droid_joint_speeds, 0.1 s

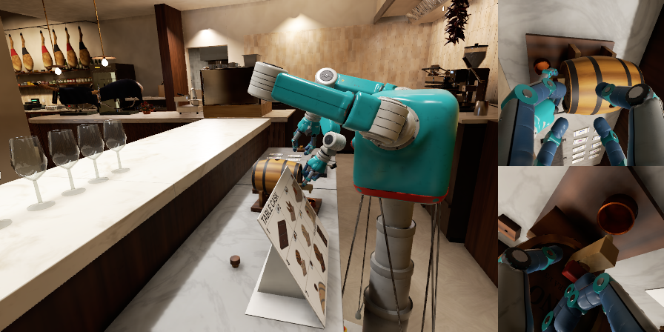R joints 111 20 -121 128 -136 62 -131, 364 -63 130, 53 8 -85, -17 99 -2, 53, tips 0 -34 122, -17 0 79, 0 32 123, 10 0 102. L joints 106 37 -80 125 83 -80 -5, 350 25 298, 36 -10 -93, 45 89 8, 46, tips 0 29 123, 30 0 123, 0 -29 123, -30 0 123. Torso joints 505. Base. Camera -48 1062 555, 50 -82 -28, -86 -51 -4

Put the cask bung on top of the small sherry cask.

[0.00, 0.00, 0.00, 0.00, 0.00, 0.00, 0.00, 0.60, 0.000, 0.000, 0.000, 0.000, 0.000, 0.000, 0.000, 0.000, 0.000, 0.000, 0.000, 0.000, 0.00, 0.00, 0.00, 0.00, 0.00, 0.00, 0.00, 0.64, 0.000, 0.000, 0.000, 0.000, 0.000, 0.000, 0.000, 0.000, 0.000, 0.000, 0.000, 0.000, 0.000, 0.000, 0.000, 0.00]
